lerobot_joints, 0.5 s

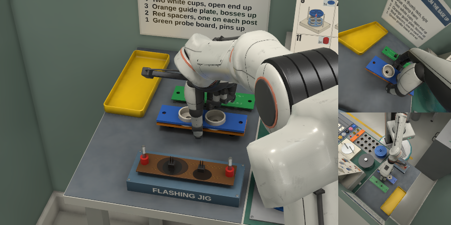R joints 26 18 105 -45 35 48, 614 -320 30, 0 0 -100, 57 -82 -1, 65, tips 22 22 177, 33 108 178, 9 109 178, -14 60 81, -31 58 74. Torso joints 366. Base. Camera -105 412 892, 58 -51 -63, -68 -74 -3
{"j1.pos": 25.9, "j2.pos": 17.5, "j3.pos": 104.7, "j4.pos": -45.2, "j5.pos": 34.7, "j6.pos": 48.3, "grip.pos": 47, "thumb_x.pos": 21.6, "thumb_y.pos": 22.4, "thumb_z.pos": 176.9, "index_x.pos": 33.4, "index_y.pos": 108.0, "index_z.pos": 178.3, "middle_x.pos": 9.2, "middle_y.pos": 108.5, "middle_z.pos": 178.4, "ring_x.pos": -14.5, "ring_y.pos": 59.8, "ring_z.pos": 81.1, "little_x.pos": -31.1, "little_y.pos": 58.2, "little_z.pos": 73.9, "t1.pos": 365.6, "forward.pos": 0.0, "left.pos": 0.0, "turn_left.pos": 0.0}

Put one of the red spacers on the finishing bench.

{"j1.pos": 25.8, "j2.pos": 15.5, "j3.pos": 103.1, "j4.pos": -42.9, "j5.pos": 38.2, "j6.pos": 43.5, "grip.pos": 49, "thumb_x.pos": 21.6, "thumb_y.pos": 22.6, "thumb_z.pos": 176.9, "index_x.pos": 33.4, "index_y.pos": 110.0, "index_z.pos": 178.3, "middle_x.pos": 9.1, "middle_y.pos": 111.1, "middle_z.pos": 178.4, "ring_x.pos": -14.0, "ring_y.pos": 57.9, "ring_z.pos": 91.9, "little_x.pos": -29.9, "little_y.pos": 56.2, "little_z.pos": 82.5, "t1.pos": 365.7, "forward.pos": 0.2, "left.pos": 0.0, "turn_left.pos": 0.0}
